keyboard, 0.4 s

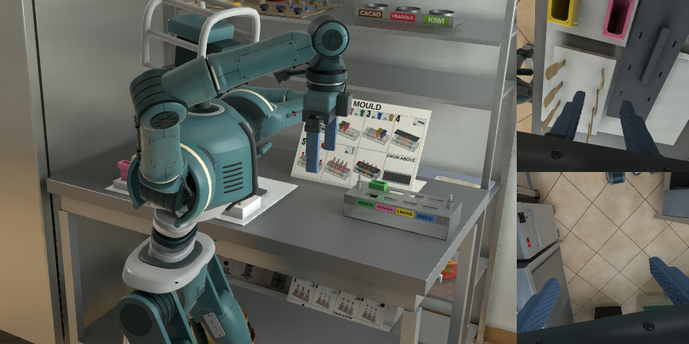R 120 438 1213, 0 100 0, 33 0 94, 110. L -101 785 2120, 1 100 0, 49 0 87, 44. Base. Camera 930, 1 36 93, 100 -2 0

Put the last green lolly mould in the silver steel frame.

L> a95 w10
